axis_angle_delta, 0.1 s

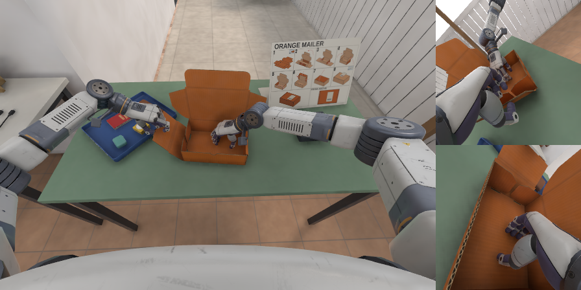R 558 -25 797, 1 0 -100, 34 94 1, 49, tips 15 15 124, 21 79 126, 4 78 125, -12 78 122, -28 81 109. L 538 214 895, -3 -30 -95, 7 95 -31, 18, tips 17 -24 107, 17 -69 108, 6 -43 73, -10 -41 62, -22 -40 57. Base. Head 0 55. Camera 117 0 1404, 58 0 -81, 0 -100 0

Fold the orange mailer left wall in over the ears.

right position: -0.1 -0.2 -2.0; rotation: -0.64 0.76 0.15 0.4; gripper: 3.4; thumb: -0.1 1.1 -0.1; index: 0.0 0.3 0.0; middle: 0.0 -0.1 0.0; ring: 0.0 0.0 0.0; little: 0.0 -0.1 0.0
left position: 0.4 1.5 2.1; rotation: -0.67 0.33 0.67 1.5; gripper: 2.4; thumb: -0.1 0.4 0.1; index: -0.1 -0.4 0.0; middle: 0.0 -0.1 0.1; ring: 0.0 0.0 0.2; little: 0.1 0.1 0.1
base: 0.0 0.0 0.0
